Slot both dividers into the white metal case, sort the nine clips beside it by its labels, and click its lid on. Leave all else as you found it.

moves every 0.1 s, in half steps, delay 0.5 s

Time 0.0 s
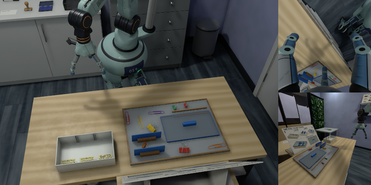C545 R439703496500600499584500554142t500418647i571541647m429541647e482616568

hold
R500496500
R500486500e498486501
R500472500e498472501
R502460499e497462503
R502452499e498460504
R500448500e498460504
R500456500e498460501
R500460500e498460501
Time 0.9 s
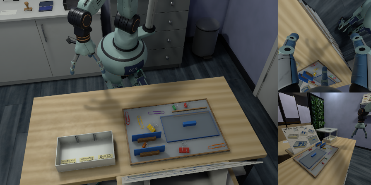C545 R439701496500600499584500554142t500418647i571541647m429541647e482615568

R500462497e497458500
R500458497e497456500
R500458500e498454501
R500456500499500498500e498454501
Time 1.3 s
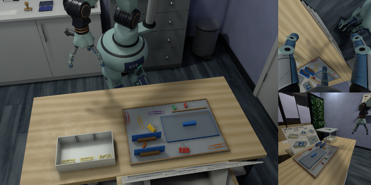C545 R439690496500600499584500554142t500418647i571541647m429541647e482607569

R502456499e498454501
R502458499e497452500
R500462500e497452500
R500464500e496452498
